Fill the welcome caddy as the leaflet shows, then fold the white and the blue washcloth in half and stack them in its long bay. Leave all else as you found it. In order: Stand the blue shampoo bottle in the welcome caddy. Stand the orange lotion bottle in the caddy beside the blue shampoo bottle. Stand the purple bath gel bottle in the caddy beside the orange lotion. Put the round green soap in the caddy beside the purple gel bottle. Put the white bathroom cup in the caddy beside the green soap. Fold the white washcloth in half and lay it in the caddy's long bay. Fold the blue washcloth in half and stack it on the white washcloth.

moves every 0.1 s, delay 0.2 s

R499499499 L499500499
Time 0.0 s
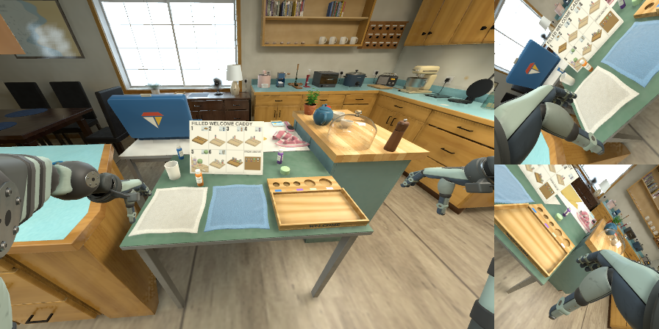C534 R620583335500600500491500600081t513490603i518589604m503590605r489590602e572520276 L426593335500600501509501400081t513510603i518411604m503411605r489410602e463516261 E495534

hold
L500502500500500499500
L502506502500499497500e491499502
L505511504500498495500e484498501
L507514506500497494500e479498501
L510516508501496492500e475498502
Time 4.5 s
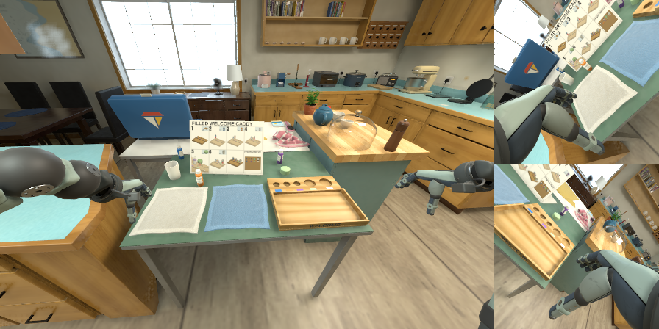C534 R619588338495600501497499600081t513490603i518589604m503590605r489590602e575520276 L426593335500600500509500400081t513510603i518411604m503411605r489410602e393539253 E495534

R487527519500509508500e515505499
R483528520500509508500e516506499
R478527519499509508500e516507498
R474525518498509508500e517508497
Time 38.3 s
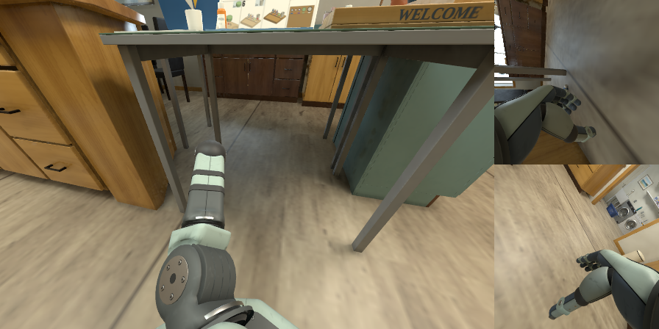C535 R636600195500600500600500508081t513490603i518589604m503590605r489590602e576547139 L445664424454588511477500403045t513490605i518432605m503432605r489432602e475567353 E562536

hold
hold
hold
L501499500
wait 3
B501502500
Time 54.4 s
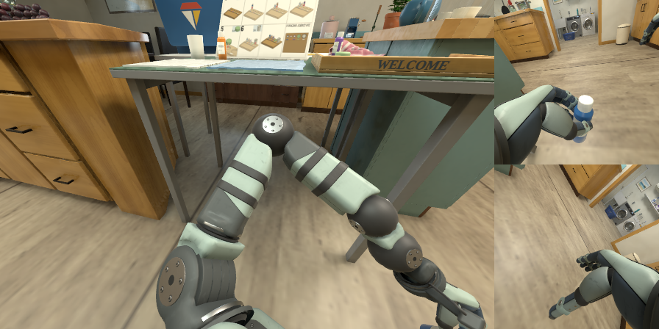C535 R636599195500600500600500508081t513490603i518589604m503590605r489590602e576546139 L594605266514579440403500477026t513480604i518442605m504441605r489446602e515541333 E562536

R499478500e501478501 L500478500e501480500
R500478500e501478501 L499478500e501479500
R500479500e501478500 L499479500e501479500
R499476500e501477501 L499477500e500478500
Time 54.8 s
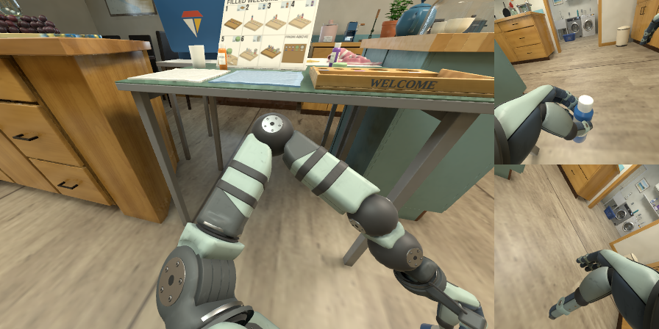C535 R636598195500600500600500508081t513490603i518589604m503590605r489590602e576546139 L594604266514579440403500477026t513480604i518442605m504441605r489446602e515541333 E562536

R499477500e501478501 L499478500e501479500
R499476500e500477501 L499476500e500478500
R499477500e501478501 L500477500e500478500
R499478501e501479501 L500477500e500479500
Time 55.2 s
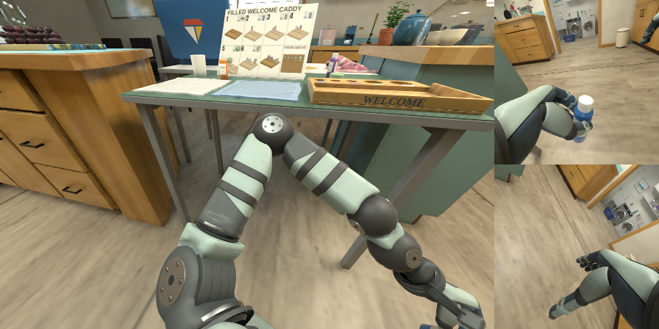C535 R636598195500600500600500508081t513490603i518589604m503590605r489590602e575546139 L594605266514579440403500477026t513480604i518442605m504441605r489446602e515541333 E562536

R499479501e501479501 L499479500e500480500
R499479500e500479501 L499479501e500480501
R499478500e500479500 L499479501e500480501
R499478500e501479500 L499478500e501480500
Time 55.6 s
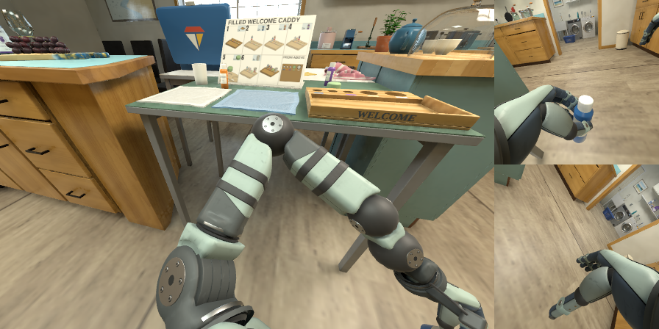C535 R636598195500600500600500508081t513490603i518589604m503590605r489590602e575546139 L594604266514579440403500477026t513480604i518442605m504441605r489446602e514541333 E562536

R499477500e501478501 L499477500e500479500
R499477500e500478501 L499477500e500478500
R499479500e500479501 L499479500e500480500
R499480500e501480501 L499480500e501481500
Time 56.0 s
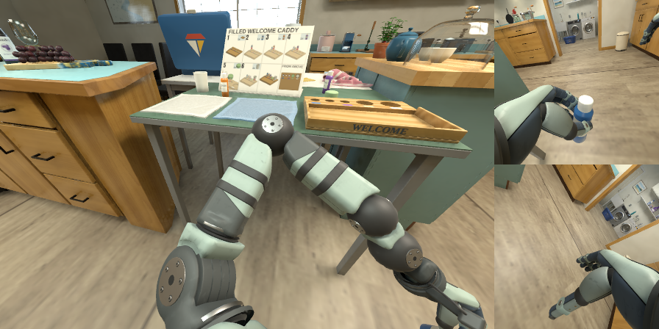C535 R636598195500600500600500508081t513490603i518589604m503590605r489590602e575546139 L594604266514579440403500477026t513480604i518442605m504441605r489446602e514541333 E562536

R499479500e501480501 L499480500e501481500
R499479500e501479501 L499479500e501480500
R499479500e501479501 L499478500t503475492i498517495m499510496r501502500e501480500
R499478501e501478501 L499478501e500479500
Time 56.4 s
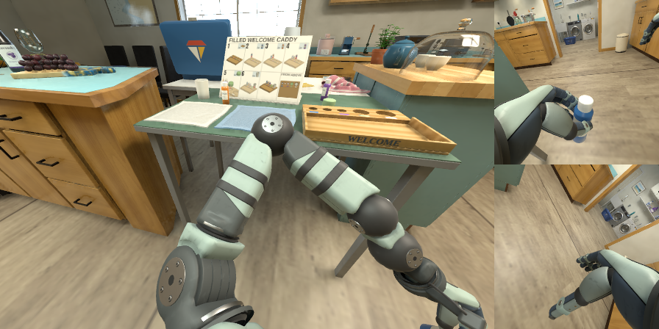C535 R636598195500600500600500508081t513490603i518589604m503590605r489590602e575546139 L594604266514579440403500477026t513480604i518442605m504441605r489446602e514541333 E562536

R499477501e501478501 L499478501e500479500
R499477500e501478501 L499478500e501479500
R499477500e500478501 L499477500t500474491m501508497e501479500
R499479500e501478501 L499478500e501480500
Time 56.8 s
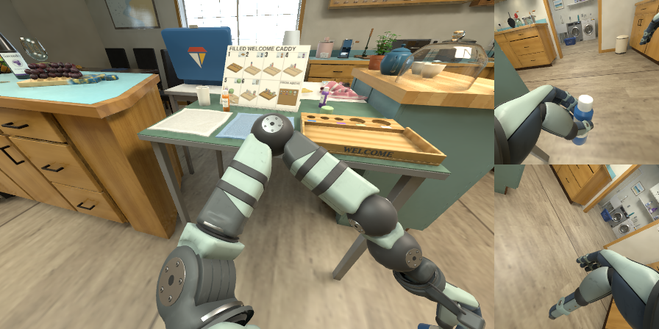C535 R636598195500600500600500508081t513490603i518589604m503590605r489590602e575546139 L594605266514579440403500477026t515480605i516441605m502442605r490447602e514541333 E562536

R499478500e501478501 L499478501e500479500
R499477500e501478501 L499477500e501479500
R499477500e501478501 L499478500e501479500
R499478500e501478501 L499478500e501479500
